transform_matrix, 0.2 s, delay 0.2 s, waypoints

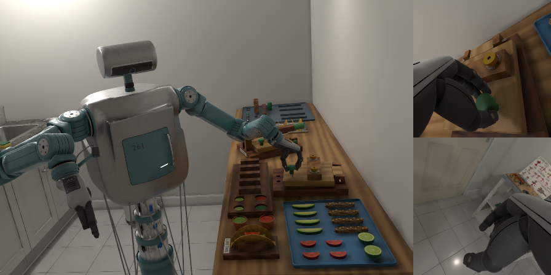R 563 -375 275, 3 16 -99, 97 -25 -1, 29, tips 15 17 124, 15 77 125, 6 43 74. L 430 475 106, 0 -1 -100, -32 -95 1, 25, tips 15 -25 124, 23 -65 125, 6 -66 125. Base. Camera 1396 -576 734, -79 53 -31, 59 80 -11
right matrix: 0.249 0.968 0.033 0.563 0.954 -0.251 0.161 -0.375 0.164 -0.008 -0.986 0.275; gripper: 0.029; thumb: 0.015 0.017 0.124; index: 0.015 0.077 0.125; middle: 0.006 0.043 0.074
left matrix: 0.946 -0.323 -0.002 0.430 -0.323 -0.946 -0.005 0.475 -0.001 0.006 -1.000 0.106; gripper: 0.025; thumb: 0.015 -0.025 0.124; index: 0.023 -0.065 0.125; middle: 0.006 -0.066 0.125
base: 0.000 0.000 0.000

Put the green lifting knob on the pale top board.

right matrix: 0.250 0.968 0.033 0.563 0.955 -0.252 0.156 -0.375 0.160 -0.008 -0.987 0.275; gripper: 0.028
left matrix: 0.946 -0.324 -0.008 0.431 -0.324 -0.946 0.018 0.477 -0.013 -0.015 -1.000 0.104; gripper: 0.011; thumb: 0.016 -0.037 0.122; index: 0.023 -0.061 0.124; middle: 0.006 -0.060 0.123
base: 0.000 -0.001 -0.001
